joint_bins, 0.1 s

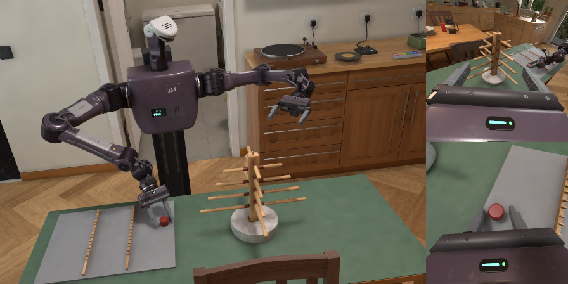R joints 92 44 -122 118 -22 -44 -60, 522 -83 787, 68 24 -70, 33 -94 0, 50. L joints 109 120 -93 111 -41 49 -112, 430 428 1080, 70 -68 -23, -69 -72 0, 110. Torso joints 629. Base. Camera 1688 -64 1732, -87 14 -48, 20 98 -7

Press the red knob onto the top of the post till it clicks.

128 128 128 128 128 128 128 24 128 128 128 128 128 128 128 255 128 128 128 128
